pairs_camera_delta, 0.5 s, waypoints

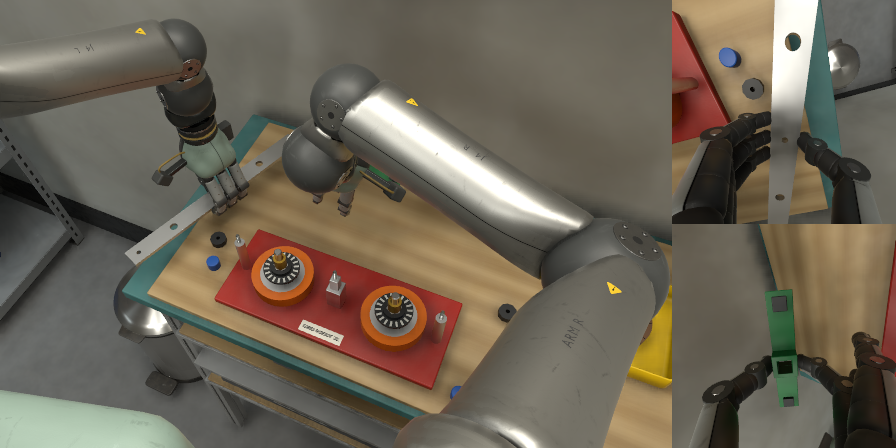R 29 -101 841, 21 -13 97, -45 87 21, 20, tips 0 -18 144, 23 82 144, 0 19 146, -23 85 143. L -204 -54 988, 3 59 81, -71 -56 43, 26, tips 0 23 145, 23 -21 147, 0 -20 146, -23 -20 146. Base. Camera 838, -4 -58 -82

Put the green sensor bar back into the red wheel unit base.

R: position x=-73 y=+46 z=-17 rotation rx=-20.5 ry=-10.2 rz=-8.7 grip=-15 thumb thumb_x=+0 thumb_y=+19 thumb_z=-9 index index_x=+0 index_y=+0 index_z=+0 middle middle_x=+0 middle_y=-30 middle_z=-14 ring ring_x=+0 ring_y=+5 ring_z=-3 | L: position x=+0 y=-1 z=+0 rotation rx=-0.1 ry=+0.3 rz=+0.3 grip=-15 thumb thumb_x=+0 thumb_y=-28 thumb_z=-13 index index_x=+0 index_y=+16 index_z=-5 middle middle_x=+0 middle_y=+17 middle_z=-6 ring ring_x=+0 ring_y=+18 ring_z=-7 | base forward=+0 left=+0 turn_left=+0.0
